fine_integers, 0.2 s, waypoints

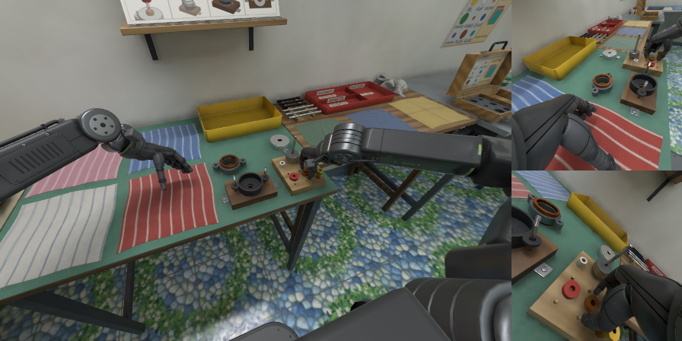R 471 -320 42, 0 0 -100, 100 -6 0, 21, tips 13 16 105, 13 63 105, 5 36 62, -8 34 56, -18 33 50. L 536 50 85, -52 -23 -83, -72 63 28, 81, tips 13 10 103, 18 -89 104, 3 -90 105, -11 -90 102, -24 -88 86. Base. Head -20 45. Camera 130 -29 467, 66 -24 -71, -34 -94 0
47104,-32016,4223,-22869,-21507,8,2106,1282,1580,10455,1294,6253,10546,520,3639,6244,-841,3376,5563,-1794,3294,5037,53645,4990,8488,11371,-22740,-374,8060,1262,1035,10330,1773,-8905,10425,337,-8955,10525,-1054,-9011,10210,-2366,-8788,8574,0,0,0,-3499,7844

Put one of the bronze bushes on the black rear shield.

47098,-32034,4201,-22869,-21505,11,1660,1282,2180,10454,1294,5753,10546,579,3642,6211,-843,3377,5533,-1776,3300,5015,53642,5012,8489,11368,-22738,-371,8060,1262,1035,10330,1773,-8905,10425,337,-8955,10525,-1055,-9011,10210,-2368,-8788,8574,1,9,0,-3488,7830
